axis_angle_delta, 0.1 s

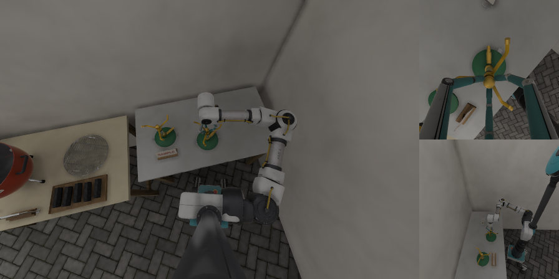R 468 42 192, 0 0 -100, -94 -35 0, 27, tips 0 -20 199, 18 10 199, -17 10 200. Base. Camera 78 -1 1031, 36 2 -93, 6 -100 0

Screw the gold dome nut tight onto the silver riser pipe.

position: 0.0 0.0 0.0; rotation: 0.01 -0.04 1.00 12.0; gripper: 1.0; thumb: 0.0 0.3 -0.1; index: -0.3 -0.2 -0.1; middle: 0.4 -0.3 -0.1
base: 0.0 0.0 0.0
